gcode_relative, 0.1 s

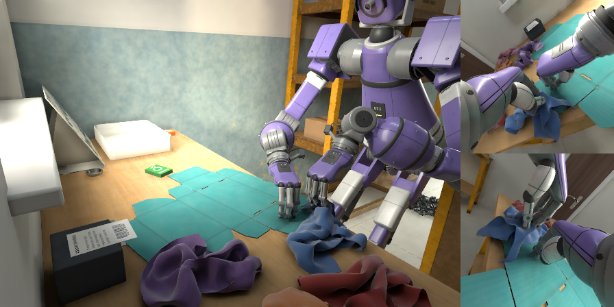R 523 87 755, 17 30 -94, 46 82 34, 0, tips 13 51 121, 22 46 124, 4 51 124, -13 51 122. L 478 133 800, 0 0 -100, -100 -5 0, 0, tips 25 -46 123, 21 -60 126, 7 -46 125, -12 -47 120. Base. Camera 1036 560 1155, -53 -78 -33, -83 55 2

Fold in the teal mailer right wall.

T2 G91 G1 X-2.8 Y-5.7 Z1.7 A-0.8 B-0.2 C0.5 S0.0
